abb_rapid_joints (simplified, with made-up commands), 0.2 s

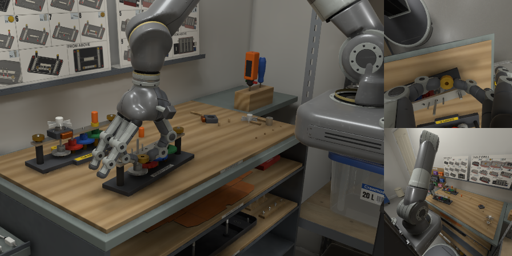R joints -8 37 42 113 -48 47 -13, 438 348 975, 2 6 -100, 32 95 6, 25, tips 0 -28 158, 30 111 168, 0 20 160, -30 101 173. Torso joints 836. Base. Camera -183 1071 1375, 53 -79 -32, -82 -57 4
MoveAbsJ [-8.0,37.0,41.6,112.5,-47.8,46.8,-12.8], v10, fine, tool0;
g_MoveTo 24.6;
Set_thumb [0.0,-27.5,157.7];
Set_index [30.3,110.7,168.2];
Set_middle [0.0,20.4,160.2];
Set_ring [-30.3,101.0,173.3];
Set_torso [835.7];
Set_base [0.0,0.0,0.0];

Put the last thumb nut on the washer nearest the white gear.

MoveAbsJ [-10.9,35.6,38.3,108.6,-44.3,50.5,-1.3], v150, fine, tool0;
g_MoveTo 9.9;
Set_thumb [0.0,-24.5,156.5];
Set_index [30.3,107.6,170.4];
Set_middle [0.0,16.0,157.8];
Set_ring [-30.3,100.1,173.8];
